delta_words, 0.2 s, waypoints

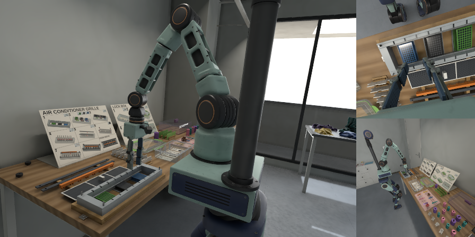R -164 358 829, -1 100 1, -46 1 -89, 46. Base. Camera 1211, 1 17 98, 100 -8 0

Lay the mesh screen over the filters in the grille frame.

R left 99 near 32 tipaway 0 close 16 B500500500
